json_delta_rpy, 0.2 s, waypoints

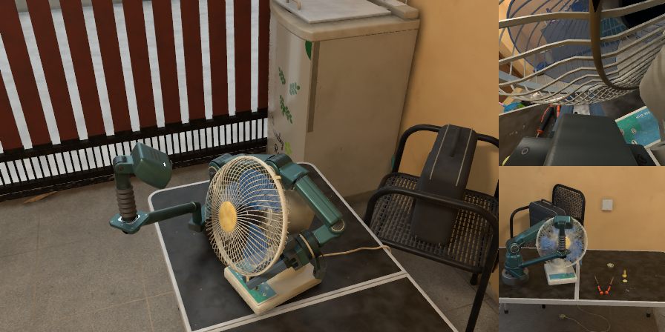R 213 -281 127, -61 -72 -34, -59 70 -40, 24. Camera 544 -983 947, -36 76 -55, 90 43 0

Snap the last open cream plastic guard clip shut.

{"arm": {"position": {"x": -0.7, "y": 3.9, "z": 0.1}, "rotation": {"roll": 0.7, "pitch": -0.2, "yaw": -1.0}}}
